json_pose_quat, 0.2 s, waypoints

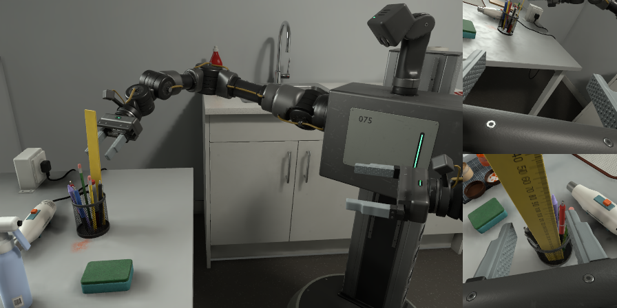R 622 -564 200, 84 25 -48, 28 -96 -1, 54. L 420 29 225, 24 -97 -7, -95 -25 21, 110. Camera 1045 213 528, -72 -58 -37, -63 77 2
{"right": {"position": [0.622, -0.564, 0.200], "rotation": [0.074, -0.852, -0.120, -0.504], "gripper": 0.054}, "left": {"position": [0.420, 0.029, 0.225], "rotation": [0.475, 0.619, -0.389, 0.490], "gripper": 0.110}}

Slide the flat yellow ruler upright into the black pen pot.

{"right": {"position": [0.592, -0.572, 0.212], "rotation": [0.075, -0.852, -0.120, -0.504]}, "left": {"position": [0.420, 0.028, 0.226]}}
